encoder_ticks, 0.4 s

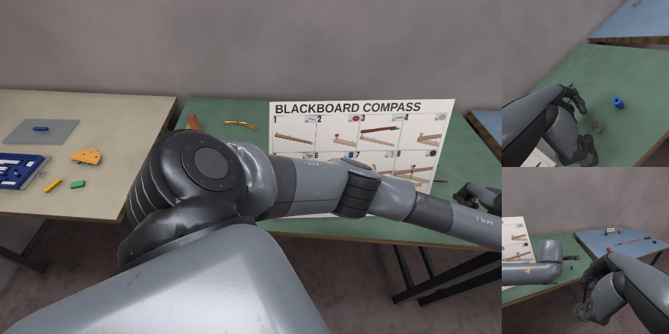R joints -48 137 48 112 138 -23 22, 564 -152 244, -12 49 -87, 97 25 1, 35, tips 16 21 124, 26 72 125, 6 72 125, -13 40 67. L joints 59 12 -55 53 16 -88 98, 719 87 29, 3 1 -100, -65 -76 -3, 22, tips 17 -20 108, 26 -73 109, 6 -44 75, -13 -40 67. Torso joints 619. Base. Head 64 50. Camera 85 69 570, 29 58 -76, 90 -45 0
1505,3612,2598,3318,3616,1790,2293,35,16,21,124,26,72,125,6,72,125,-13,40,67,2723,2181,1425,2649,2235,1043,3159,22,17,-20,108,26,-73,109,6,-44,75,-13,-40,67,619,0,0,2048,2771,2614

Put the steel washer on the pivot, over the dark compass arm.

1505,3612,2597,3318,3616,1790,2294,35,16,20,124,25,72,125,6,72,125,-13,40,66,2731,2140,1404,2553,2236,1107,3169,7,18,-32,105,25,-61,105,6,-44,72,-13,-40,63,619,0,0,2048,2769,2614
